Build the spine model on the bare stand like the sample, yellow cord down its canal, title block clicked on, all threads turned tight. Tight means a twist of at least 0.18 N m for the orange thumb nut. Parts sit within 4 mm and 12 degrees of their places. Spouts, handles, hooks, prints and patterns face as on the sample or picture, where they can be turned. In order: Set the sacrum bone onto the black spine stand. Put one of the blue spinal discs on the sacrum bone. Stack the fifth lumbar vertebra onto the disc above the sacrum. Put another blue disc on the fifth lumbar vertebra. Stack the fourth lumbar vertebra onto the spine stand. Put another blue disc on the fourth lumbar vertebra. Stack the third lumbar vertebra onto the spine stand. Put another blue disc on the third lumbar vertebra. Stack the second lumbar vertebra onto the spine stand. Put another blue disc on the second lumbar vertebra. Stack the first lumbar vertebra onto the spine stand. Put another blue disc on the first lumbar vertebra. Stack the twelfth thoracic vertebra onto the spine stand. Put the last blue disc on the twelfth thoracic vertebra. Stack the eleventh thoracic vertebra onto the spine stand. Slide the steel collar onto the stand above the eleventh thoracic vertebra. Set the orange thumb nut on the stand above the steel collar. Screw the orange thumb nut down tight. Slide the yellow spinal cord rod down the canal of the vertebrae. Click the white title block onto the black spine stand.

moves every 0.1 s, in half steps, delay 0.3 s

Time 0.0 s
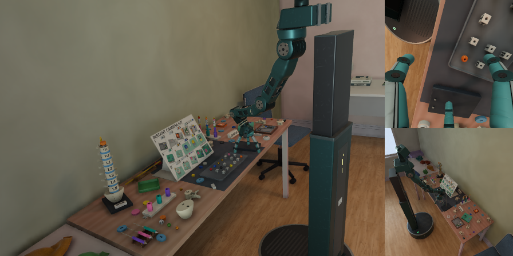C519 R567689681500600500428500569148t500416653i573542653m427542653e590607643

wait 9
R496498502501502502500
R481488516507510510500t500506500i495497500m505497500
R463476530515518517500t500512500i490494500m510494500
R455466536516524521500t500511500i490494500m510494500
R453462537516526524500t500509500i491495500m509495500
R455458536514524524500t500506500i491495500m509495500
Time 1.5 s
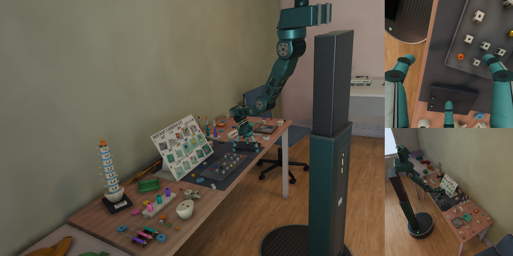C519 R566688682497600502430497571148t500417653i571541653m429541653e590607643

R456456534514524524500t500505500i491495500m509495500
R458450533515524526500t500505500i491495500m509495500
R459446530513524527500t500507500i491495500m509495500
R463440529513524527500t500508500i490494500m510494500
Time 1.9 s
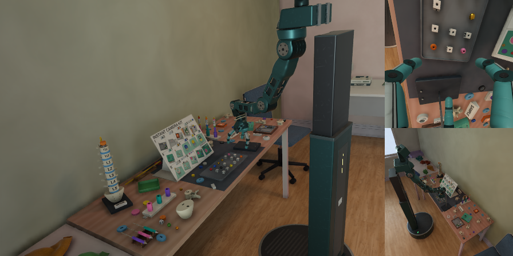C519 R555679691481597516447476582117t500432653i557533653m443533653e592608642

R464436526511524528500t500508500i490494500m510494500
R466432522509522529500t500508500i491495500m509495500
R468432517506522528500t500508500i496498500m504498500
R477446502499522527500t500508500i497498500m503498500
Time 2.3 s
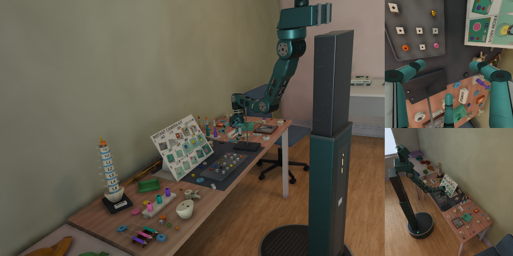C519 R546668697468590530469460586094t500440653i546526653m454526653e594609640

R484466485490520525500t500509500
R494496469479518521500t500507499i488493498m512493498
R502522457472516515500t500501500i499499500m501499500
R506536451468514513500t500501500
